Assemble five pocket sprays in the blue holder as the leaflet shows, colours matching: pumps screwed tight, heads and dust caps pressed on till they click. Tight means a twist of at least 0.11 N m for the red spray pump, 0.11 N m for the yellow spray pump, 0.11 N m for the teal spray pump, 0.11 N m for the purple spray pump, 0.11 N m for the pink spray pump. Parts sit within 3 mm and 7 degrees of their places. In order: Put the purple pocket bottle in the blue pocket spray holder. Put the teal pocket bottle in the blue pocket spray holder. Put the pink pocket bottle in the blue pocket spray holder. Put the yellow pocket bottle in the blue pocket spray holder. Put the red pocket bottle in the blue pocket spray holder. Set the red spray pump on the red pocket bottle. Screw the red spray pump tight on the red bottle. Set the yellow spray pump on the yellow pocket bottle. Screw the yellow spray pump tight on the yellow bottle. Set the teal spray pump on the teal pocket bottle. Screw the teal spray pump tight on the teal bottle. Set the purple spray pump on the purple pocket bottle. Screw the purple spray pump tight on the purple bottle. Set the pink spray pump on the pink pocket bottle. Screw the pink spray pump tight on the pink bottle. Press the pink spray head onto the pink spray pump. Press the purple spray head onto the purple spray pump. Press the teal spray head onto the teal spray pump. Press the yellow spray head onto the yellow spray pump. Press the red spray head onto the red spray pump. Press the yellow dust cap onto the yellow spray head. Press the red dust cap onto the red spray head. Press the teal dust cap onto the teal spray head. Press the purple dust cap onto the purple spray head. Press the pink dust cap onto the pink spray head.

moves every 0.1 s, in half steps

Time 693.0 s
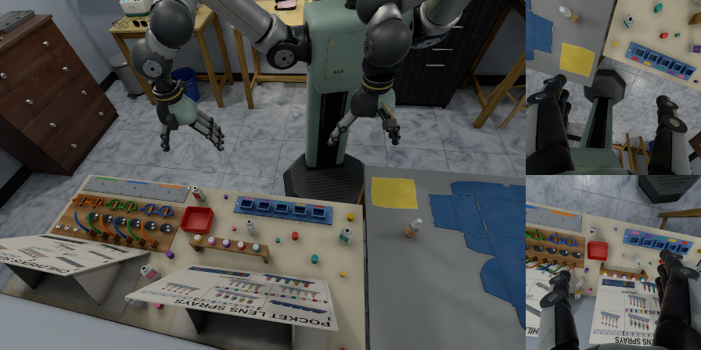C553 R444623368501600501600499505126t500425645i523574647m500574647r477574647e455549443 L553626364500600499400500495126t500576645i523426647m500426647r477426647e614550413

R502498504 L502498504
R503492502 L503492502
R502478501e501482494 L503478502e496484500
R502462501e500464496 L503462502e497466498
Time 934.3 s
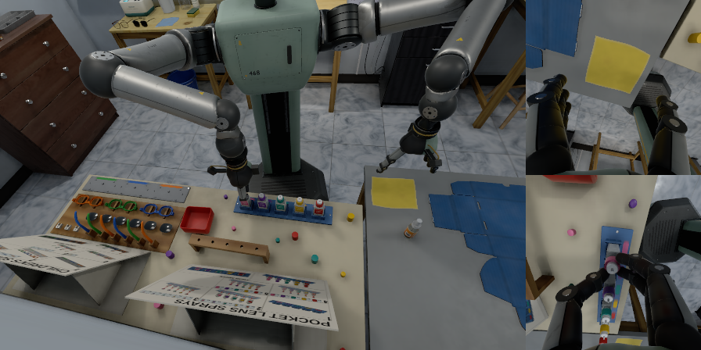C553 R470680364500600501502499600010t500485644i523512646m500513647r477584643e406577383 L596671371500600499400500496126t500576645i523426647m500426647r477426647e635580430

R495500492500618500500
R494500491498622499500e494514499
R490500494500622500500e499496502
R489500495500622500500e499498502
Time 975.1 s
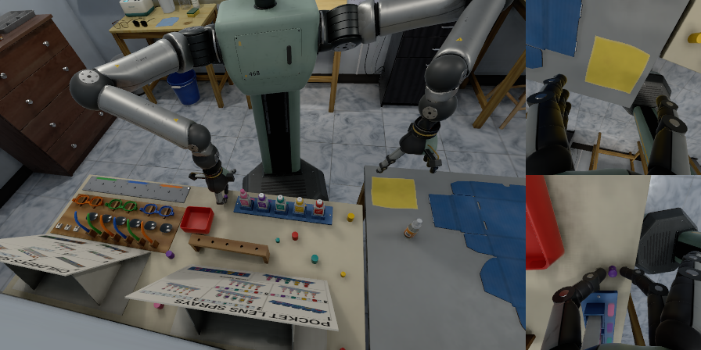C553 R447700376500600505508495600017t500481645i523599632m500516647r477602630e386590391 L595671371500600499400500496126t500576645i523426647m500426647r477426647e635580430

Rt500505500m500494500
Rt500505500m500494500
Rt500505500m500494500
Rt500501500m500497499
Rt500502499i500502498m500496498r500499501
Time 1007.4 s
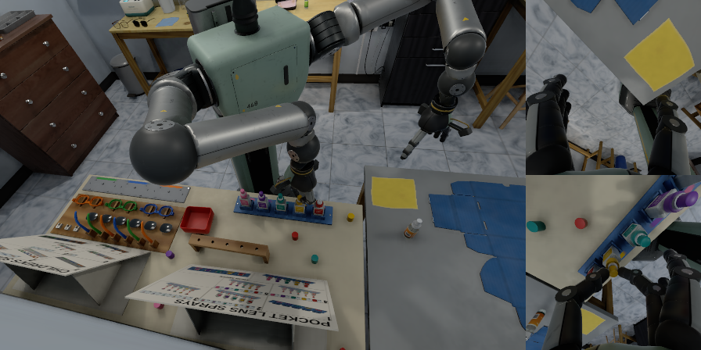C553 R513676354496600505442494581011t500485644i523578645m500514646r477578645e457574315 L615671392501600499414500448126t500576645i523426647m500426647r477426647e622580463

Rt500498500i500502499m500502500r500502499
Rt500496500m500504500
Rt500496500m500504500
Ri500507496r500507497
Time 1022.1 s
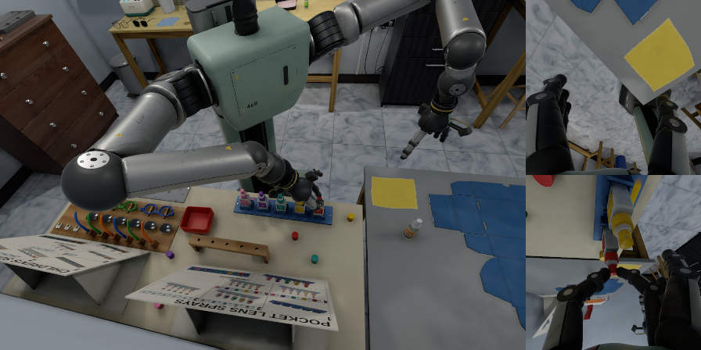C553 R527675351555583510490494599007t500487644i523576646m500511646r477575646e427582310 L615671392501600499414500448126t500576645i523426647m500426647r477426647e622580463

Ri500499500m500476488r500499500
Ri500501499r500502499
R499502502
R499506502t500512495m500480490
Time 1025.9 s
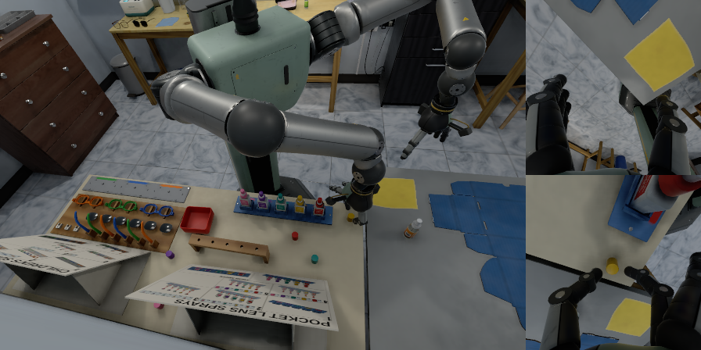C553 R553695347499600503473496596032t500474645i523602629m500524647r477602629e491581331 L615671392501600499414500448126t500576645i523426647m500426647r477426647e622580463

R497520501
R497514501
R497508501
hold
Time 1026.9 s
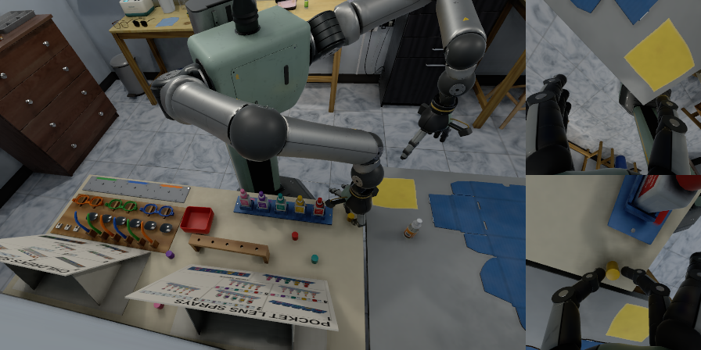C553 R553698347499600503473496596021t500480645i523602629m500518647r477602629e492583331 L615671392501600499414500448126t500576645i523426647m500426647r477426647e622580463

Rt500506500m500494500
Rt500501499m500498499
Rt500502499i500497502m500495498r500498501
R497498501i500495504r500497503
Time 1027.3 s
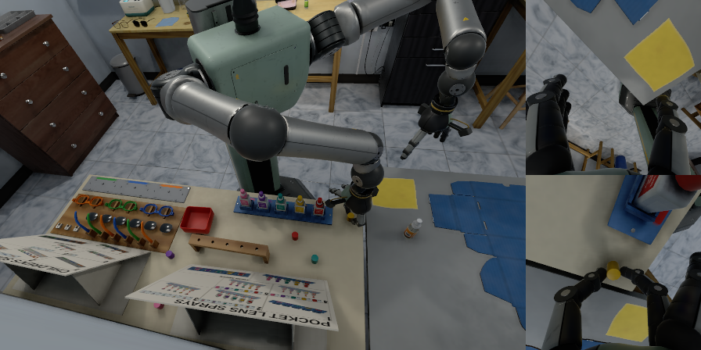C553 R553698347499600503473496596018t500481645i523601630m500517647r477602630e492583331 L615671392501600499414500448126t500576645i523426647m500426647r477426647e622580463

R497490501t500505499m500493498r500495504
R497480501i500497503m500494498r500494505
R497472501i500497503r500496503
R497468501i500496503r500496503
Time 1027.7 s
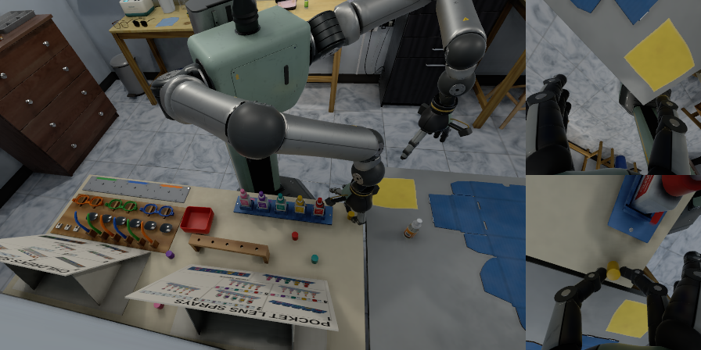C553 R553695347499600503473496596017t500482645i523597634m500516647r477596635e491581331 L615671392501600499414500448126t500576645i523426647m500426647r477426647e622580463

R497474501
R497486501
R497494501
hold
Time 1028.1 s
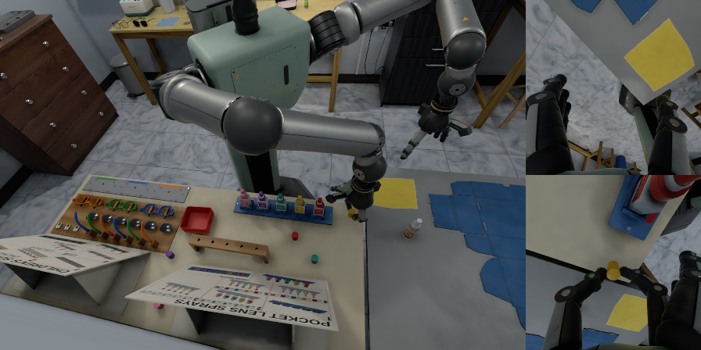C553 R553691347499600503473496596017t500482645i523594636m500516647r477594636e490579331 L615671392501600499414500448126t500576645i523426647m500426647r477426647e622580463

hold
R497482501500498500500
R494464501500496500500
R481442504500492500500e479454503
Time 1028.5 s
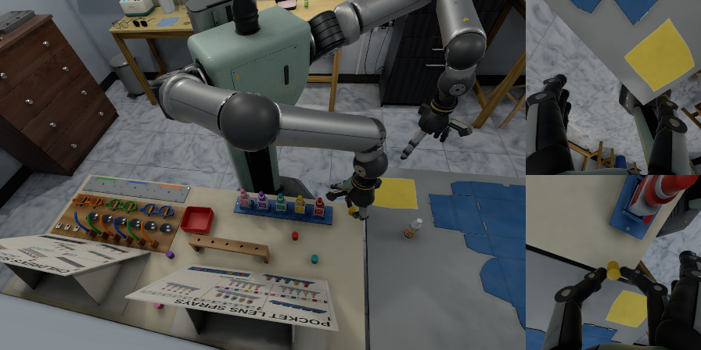C553 R552686347499600503471496596017t500482645i523594636m500516647r477594636e489577331 L615671392501600499414500448126t500576645i523426647m500426647r477426647e622580463

R461424509500486500500
R443420512500480500500
R428428514500478500500
R415440515500476500500
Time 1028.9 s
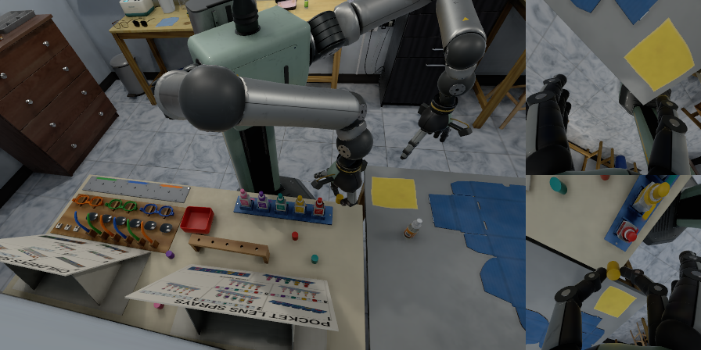C553 R540670349499600503457497590017t500482645i523594636m500516647r477594636e478563330 L615671392501600499414500448126t500576645i523426647m500426647r477426647e622580463

R408454516502476501500
R402470517502478501500e426464487
R406484519502482501500
R418502517500488500500
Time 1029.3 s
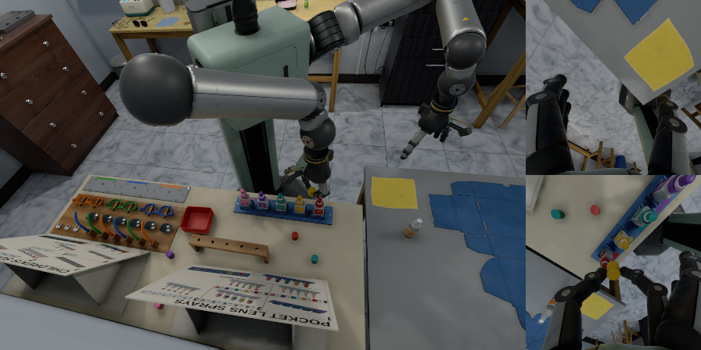C553 R520665353499600503444497583017t500482645i523594636m500516647r477594636e461555326 L615670392501600499414500448126t500576645i523426647m500426647r477426647e622580463

R439516511500492500500
R461522506
R481518504
R493510503
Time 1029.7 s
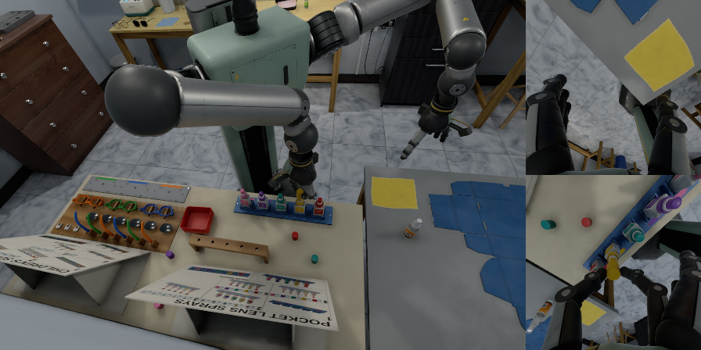C553 R513669354498600503442497581017t500482645i523594636m500516647r477594636e456557324 L615671392501600499414500448126t500576645i523426647m500426647r477426647e622580463

hold
hold
hold
R497502501t500511495m500483493
R497506501t500522489i500497502m500468483r500497502
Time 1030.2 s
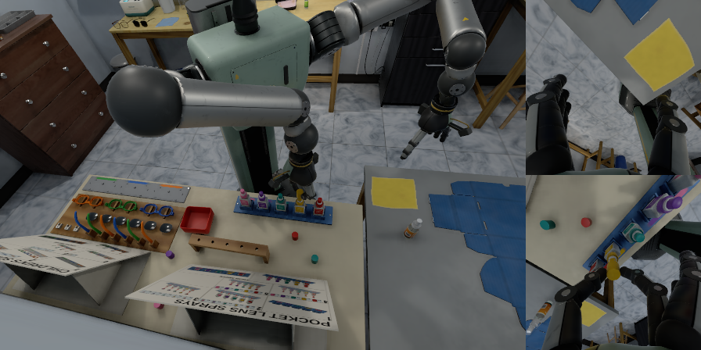C553 R513669354498600503442497581016t500482645i523594636m500516647r477594636e457557324 L615671392501600499414500448126t500576645i523426647m500426647r477426647e622580463

R497512501t500532482i500494504m500455470r500495503
R497514501t500531482i500493504m500454468r500493504
R497516501i500493504r500493504
R497514501i500493504r500493504
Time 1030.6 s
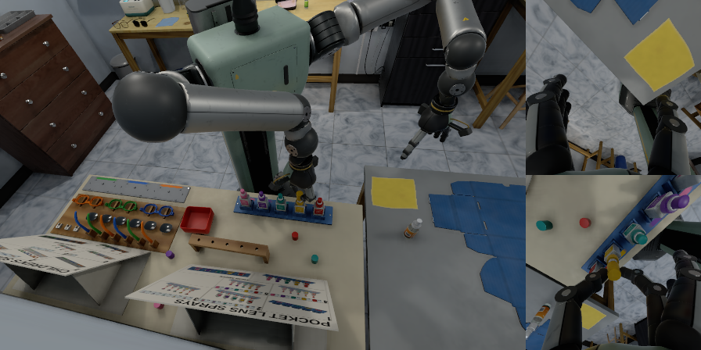C553 R513672354498600503442496581013t500485644i523587640m500515646r477587640e458559323 L615671392501600499414500448126t500576645i523426647m500426647r477426647e622580463

R497514501i500494503r500493504
R497512501i500494503r500493503
R497512501
R497512501i500496502r500497501
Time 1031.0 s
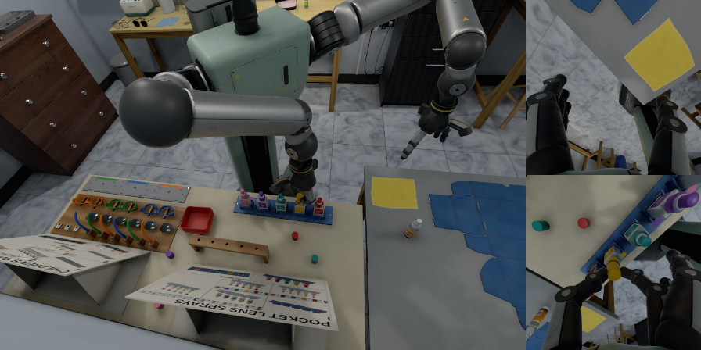C553 R513675354498600503442496581013t500485644i523580644m500515646r477579644e459561322 L615671392501600499414500448126t500576645i523426647m500426647r477426647e622580463

R497510501
R497512501
R497512501
hold
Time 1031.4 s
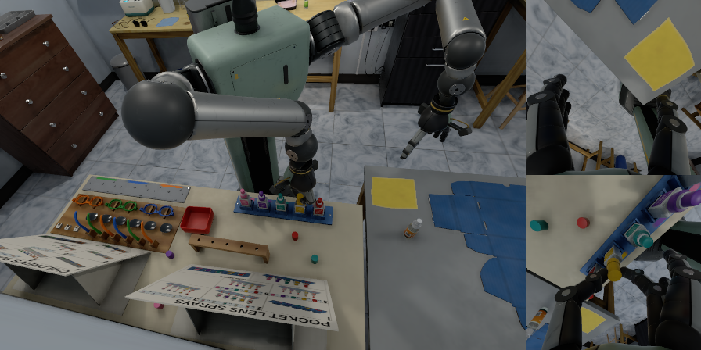C553 R513676354499600503442497581013t500485643i523578645m500516646r477578644e460562322 L615671392501600499414500448126t500576645i523426647m500426647r477426647e622580463

R496502500e502500501
R496496500e500494504
R497492501e498494503
R496490502500500500500e496494502
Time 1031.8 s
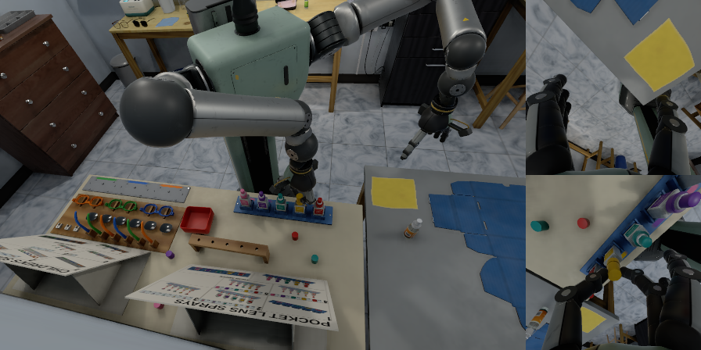C553 R513675354498600503442496581013t500485644i523578645m500516646r477578644e459561322 L615671392501600499414500448126t500576645i523426647m500426647r477426647e622580463

hold
R497496501
hold
hold
R497502501
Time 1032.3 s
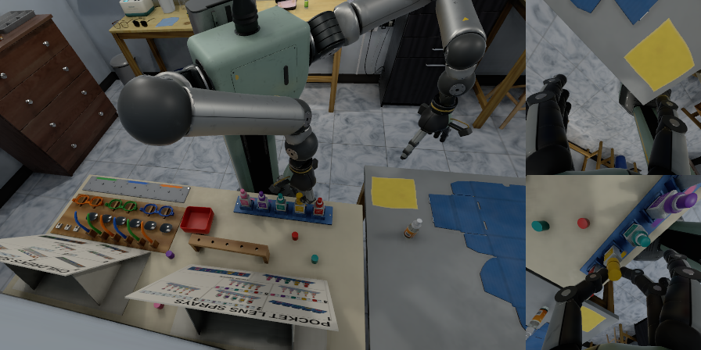C553 R513675354498600503442496581013t500485643i523578645m500516646r477578644e459560322 L615671392501600499414500448126t500576645i523426647m500426647r477426647e622580463

R497506501t500522489m500463478
Rt500508497m500486495
Rt500499500m500500501
Rm500501500
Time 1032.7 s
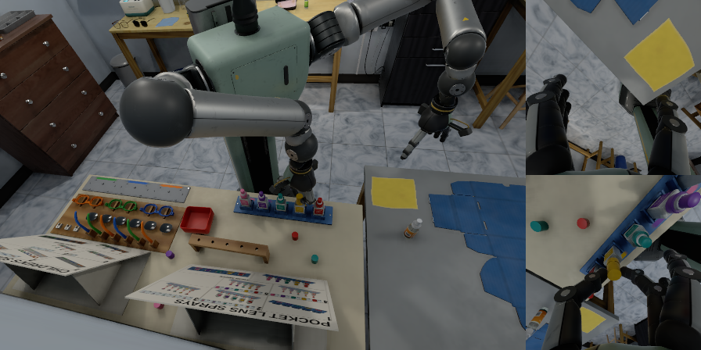C553 R513676354498600503442496581016t500484644i523578645m500517647r477578644e459561322 L615671392501600499414500448126t500576645i523426647m500426647r477426647e622580463

hold
Rt500500499m500500499
Rt500498499i500502499m500502499r500502499
Rt500493500i500509495m500506499r500509496
Rt500492501i500517491r500513493
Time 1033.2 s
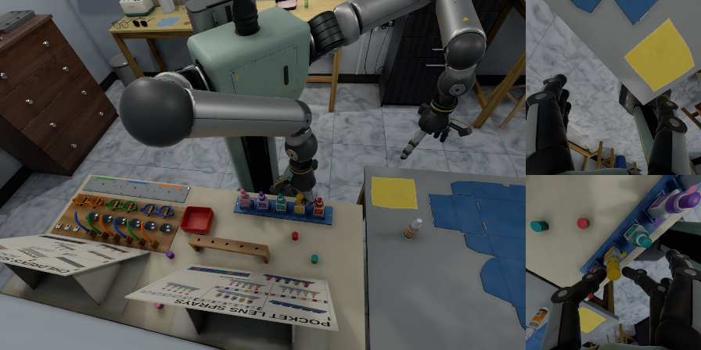C553 R513676354498600503442496581025t500479644i523583642m500521646r477583642e459561322 L615671392501600499414500448126t500576645i523426647m500426647r477426647e622580463

Rt500494501i500516490m500503500r500514492
Rt500497501i500513491r500513491
Ri500509493r500511492
Ri500507495r500508494
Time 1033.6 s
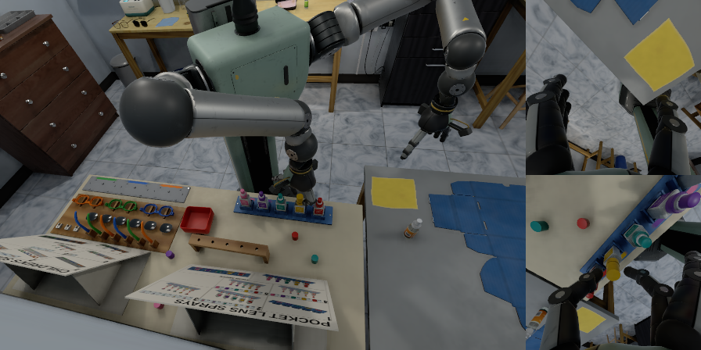C553 R513676354498600503442496581031t500475645i523600632m500523646r477599632e459561322 L615671392501600499414500448126t500576645i523426647m500426647r477426647e622580463

Ri500504497r500505496
hold
R497496501t500499500m500501500r500501499
R497486501500496500500
R498472496500492500500
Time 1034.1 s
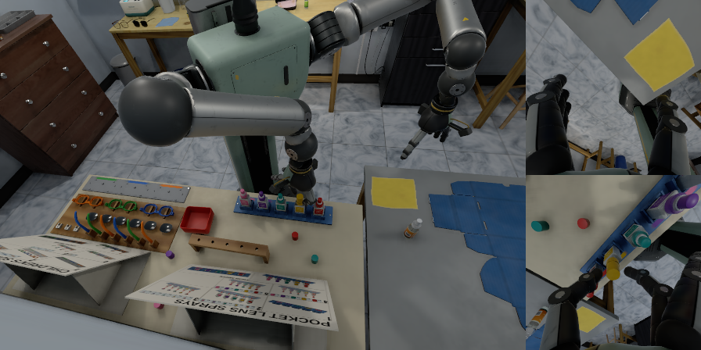C553 R513674354498600503441496581032t500475645i523602630m500524646r477602629e459560322 L615671392501600499414500448126t500576645i523426647m500426647r477426647e622580463

R490466478500482500500
R483472456500470500500
R479508442500462500500
R482548439500458500500e493520484
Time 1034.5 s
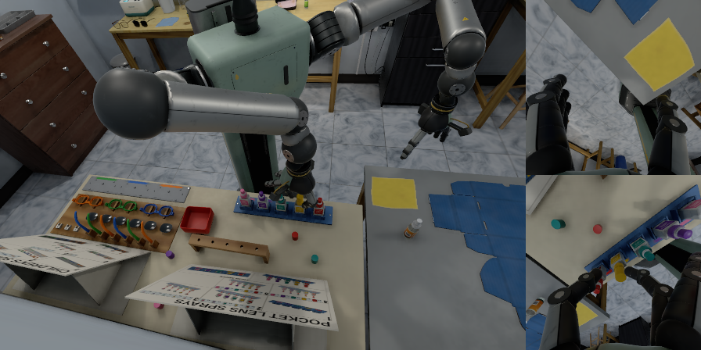C553 R510671346498600503426496567032t500474645i523602630m500524646r477602629e452557322 L615670392501600499414500448126t500576645i523426647m500426647r477426647e622580463

R484570443500458500500
R485574453498462499500
R488566467498472499500e504556472
R489554479498482499500e500556474
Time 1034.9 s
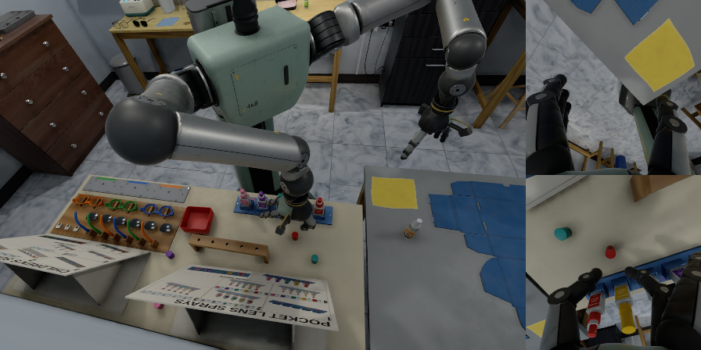C553 R508686335497600503411496545032t500474645i523602630m500524646r477602629e453567317 L615671392501600499414500448126t500576645i523426647m500426647r477426647e622580463

R493538489
R494524494
hold
R497502501
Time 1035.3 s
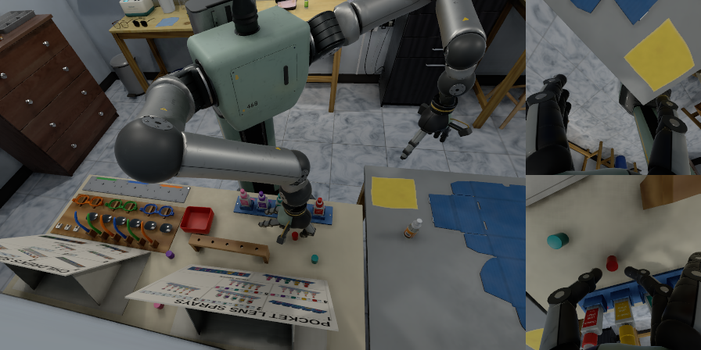C553 R507692333497600502409496542032t500474645i523602630m500524646r477602629e453572315 L615671392501600499414500448126t500576645i523426647m500426647r477426647e622580463

hold
hold
R497510501
R497520501
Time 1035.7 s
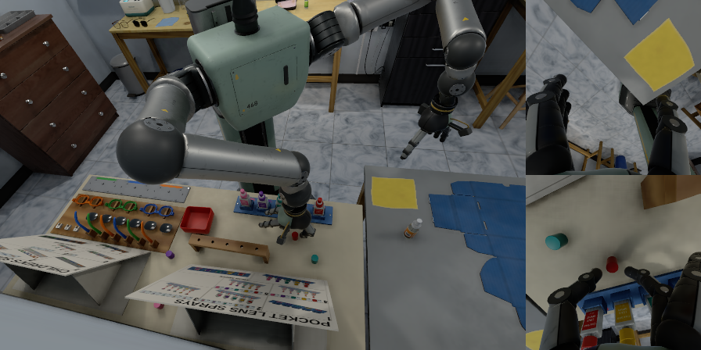C553 R507694333497600502409497542032t500474645i523602630m500524646r477602629e454573315 L615671392501600499414500448126t500576645i523426647m500426647r477426647e622580463

R498524499
R498520499e505530492
R497514501e499532490
R497508501e495524492
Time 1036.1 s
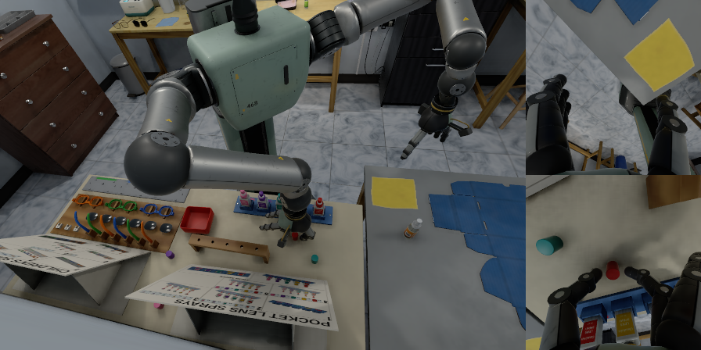C553 R507698333497600502409496542032t500474645i523602630m500524646r477602629e454578313 L615671392501600499414500448126t500576645i523426647m500426647r477426647e622580463

Re498512496
hold
hold
Rt500502500m500499500
Rt500505500m500496500
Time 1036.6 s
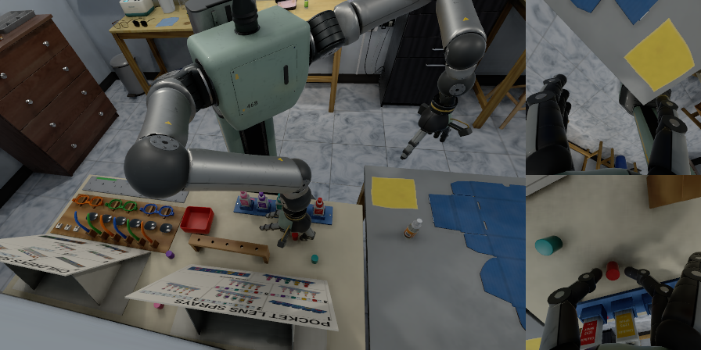C553 R507698333497600502409497542032t500474645i523602630m500524646r477602629e453579312 L615671392501600499414500448126t500576645i523426647m500426647r477426647e622580463

hold
Rt500505500m500496500
Rt500505500m500496500
Rt500505500m500496500
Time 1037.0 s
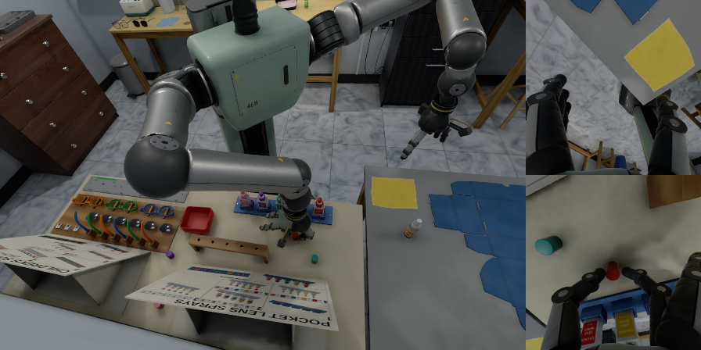C553 R507698333497600502409497542023t500479645i523602630m500520646r477602629e453579312 L615671392501600499414500448126t500576645i523426647m500426647r477426647e622580463

Rt500505500m500496500
Rt500505500m500496500
Rt500502499m500496499r500499501
Ri500498502r500496504
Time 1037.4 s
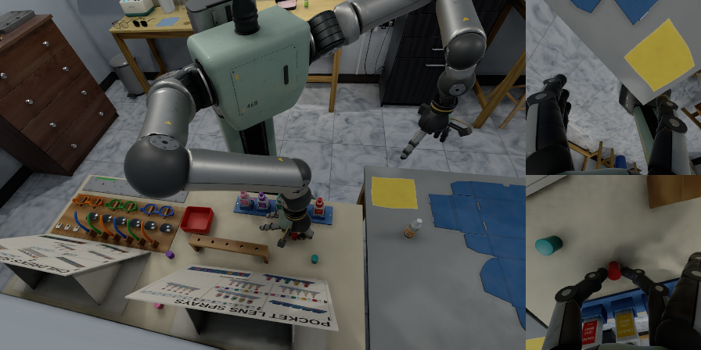C553 R507698333497600502409497542017t500483645i523602630m500518647r477602629e453579312 L615671392501600499414500448126t500576645i523426647m500426647r477426647e622580463

R497498501i500497503m500496498r500495504
R497490501i500496503
R497480501t500503499m500496499r500497502
R497472501i500498502r500496503
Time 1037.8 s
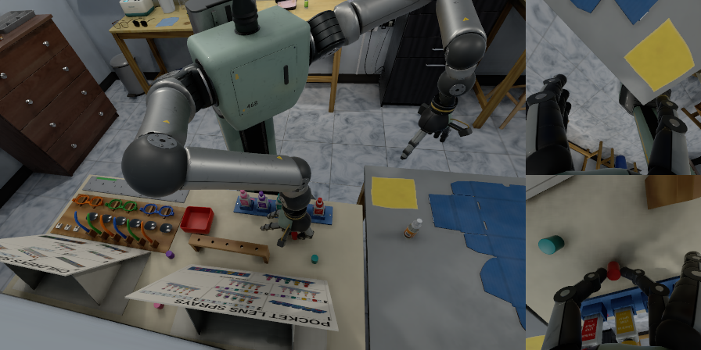C553 R507696333497600502409497542017t500482645i523598633m500517646r477597634e453578313 L615671392501600499414500448126t500576645i523426647m500426647r477426647e622580463

R499470502i500495503
R499476502
R497486501
R497492501
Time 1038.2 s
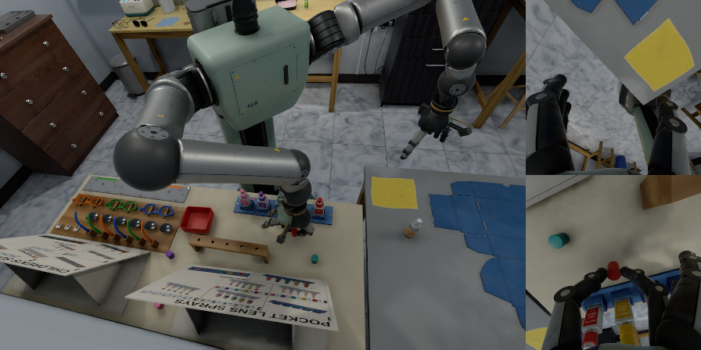C553 R507691333497600502409497542017t500482645i523593636m500517647r477594636e451575313 L615671392501600499414500448126t500576645i523426647m500426647r477426647e622580463

hold
R497498501
hold
R497498501
R497486501
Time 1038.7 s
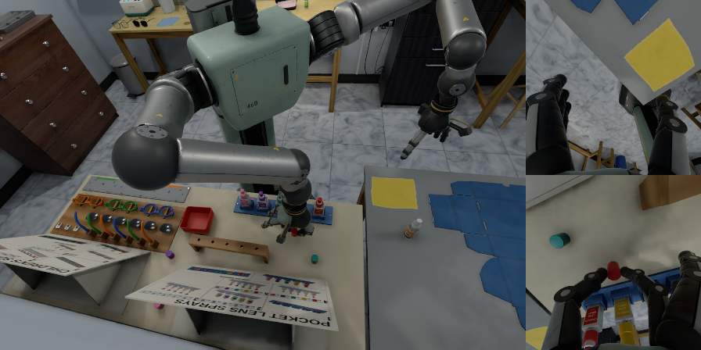C553 R507691333497600502409496542017t500483645i523593636m500517647r477594636e451575313 L615671392501600499414500448126t500576645i523426647m500426647r477426647e622580463

R499470502
R502446504
R506428509500504500500
R515422517500522500500
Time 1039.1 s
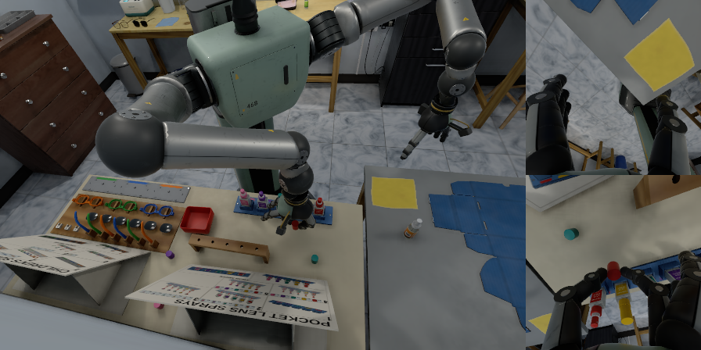C553 R508678334497600502411497545017t500483645i523593636m500517647r477594636e448568315 L615671392501600499414500448126t500576645i523426647m500426647r477426647e622580463

R525428525502542501500e509464520
R536440532502554501500
R544454539502558501500
R550472545502558501500
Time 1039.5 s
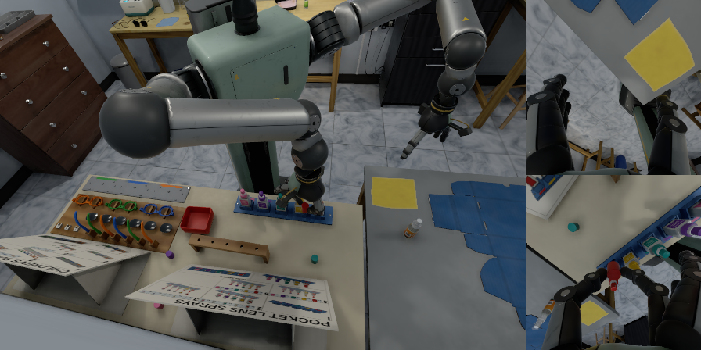C553 R517666342498600504436496576017t500483645i523593636m500517647r477594636e452563319 L615671392501600499414500448126t500576645i523426647m500426647r477426647e622580463

R551490546500552500500
R547504541500538500500
R538512533500522500500
R523516524501510498500
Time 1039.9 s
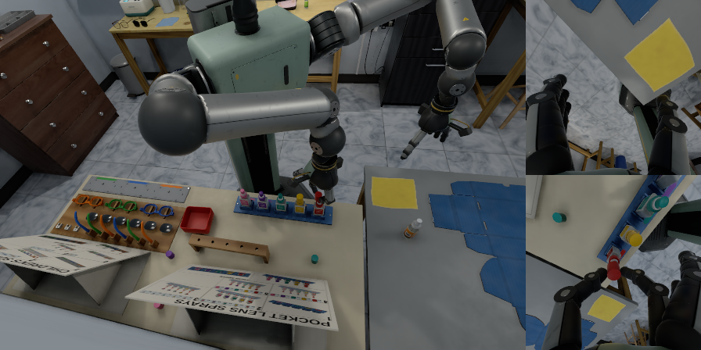C553 R527668350498600504456496590017t500483645i523593636m500517647r477594636e464565321 L615671392501600499414500448126t500576645i523426647m500426647r477426647e622580463

R510512511501504498500
R501506506
hold
hold
hold
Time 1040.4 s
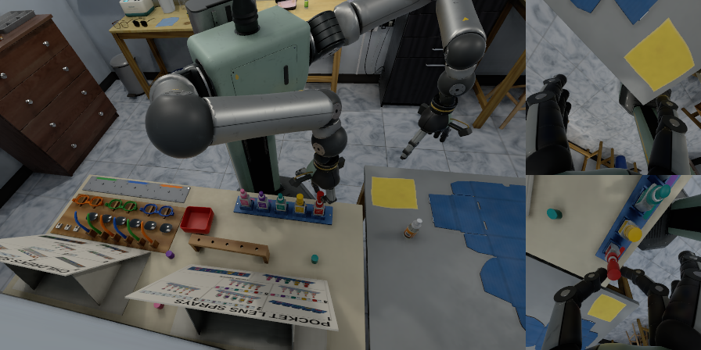C553 R528669351498600504457495590017t500483645i523593636m500517647r477594636e466567321 L615671392501600499414500448126t500576645i523426647m500426647r477426647e622580463

R497502501t500510497m500484494
R497508501t500520491i500499502m500469484r500497502
R497512501t500530483i500497502m500457471r500494504e506502501
R498514499t500531482i500493504m500457470r500493504
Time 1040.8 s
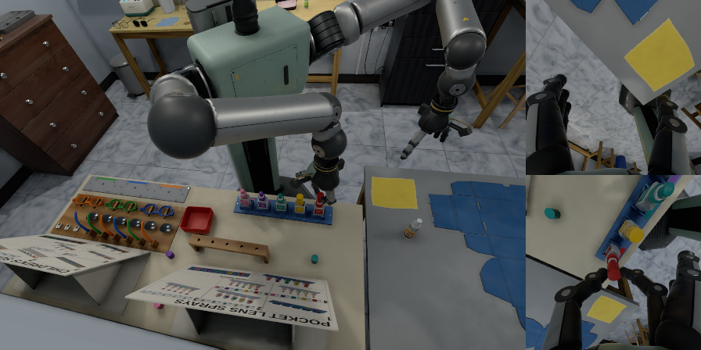C553 R528671351498600504457495590013t500484644i523591638m500515646r477590639e466567321 L615671392501600499414500448126t500576645i523426647m500426647r477426647e622580463

R498514499i500494504m500457470r500493504
R497514501t500530483i500493504r500493504
R497514501i500493504r500493504
R497514501r500493503
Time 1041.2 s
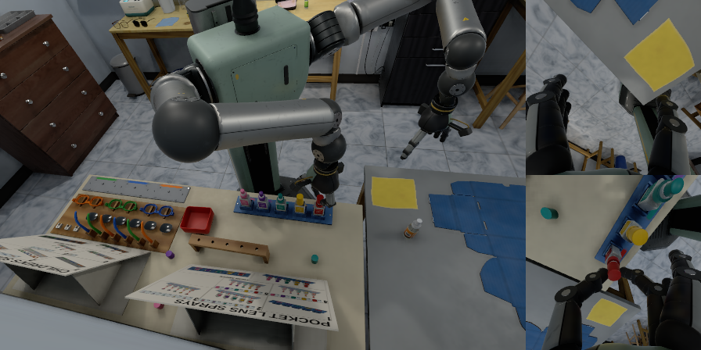C553 R528674351498600504457495590013t500485644i523583643m500515646r477582643e467569321 L615671392501600499414500448126t500576645i523426647m500426647r477426647e622580463

R497512501i500495502
R497512501
R497510501
R497514501
